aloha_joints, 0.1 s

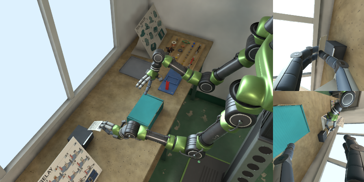R joints -5 24 91 20 -108 -65, 630 -17 1033, 19 85 -49, 11 48 87, 126, tips 0 -75 146, 12 74 147, -12 74 147. L joints 10 13 87 8 -61 -13, 743 299 964, 98 -2 -20, -20 1 -98, 0, tips 0 6 144, 12 -5 146, -12 -6 146. Torso joints 677. Base. Camera 177 979 2243, 30 -60 -75, -90 -44 0
[0.179, 0.221, 1.510, 0.142, -1.071, -0.229, 0.00, 0.000, 0.006, 0.144, 0.012, -0.005, 0.146, -0.012, -0.006, 0.146, -0.093, 0.426, 1.591, 0.356, -1.883, -1.126, 1.00, 0.000, -0.075, 0.146, 0.012, 0.074, 0.147, -0.012, 0.074, 0.147, 0.677, 0.000, 0.000, 0.000]

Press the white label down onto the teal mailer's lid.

[0.071, 0.122, 1.667, 0.078, -1.110, -0.123, 0.00, 0.000, -0.005, 0.138, 0.012, 0.007, 0.141, -0.012, 0.005, 0.141, -0.093, 0.427, 1.589, 0.355, -1.882, -1.126, 1.00, 0.000, -0.075, 0.146, 0.012, 0.074, 0.147, -0.012, 0.074, 0.147, 0.677, 0.000, 0.000, 0.000]
